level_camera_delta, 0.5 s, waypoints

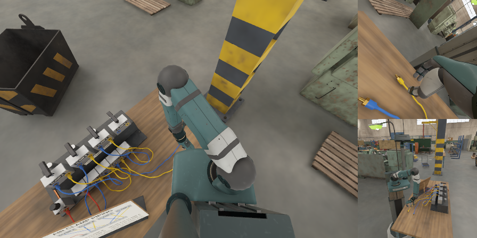R 52 889 218, -11 99 -8, 75 4 -66, 28, tips 15 25 124, 21 68 125, 4 68 125. Base. Head 3 63. Camera 1811, 0 89 45, 100 0 0

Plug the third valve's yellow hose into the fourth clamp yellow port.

R524545497499514494501t500500500m500500500 B500500500
